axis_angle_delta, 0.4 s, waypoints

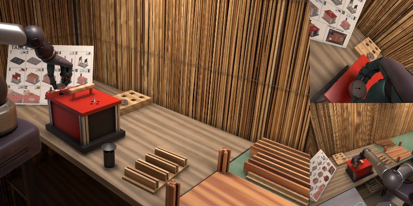R 506 138 206, 0 -1 -100, 100 -9 0, 32, tips 15 22 124, 24 70 125, 6 70 125, -10 43 56, -22 42 51. Base. Camera -473 -705 654, 84 37 -39, 41 -91 2

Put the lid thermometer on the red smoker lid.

position: 0.0 0.0 -0.8; rotation: 0.50 -0.85 -0.18 0.1; gripper: 1.7; thumb: 0.1 1.7 -0.4; index: -0.1 -0.8 -0.2; middle: 0.0 -0.8 -0.3; ring: 0.0 0.0 0.0; little: 0.0 0.0 0.0
base: 0.0 0.0 0.0
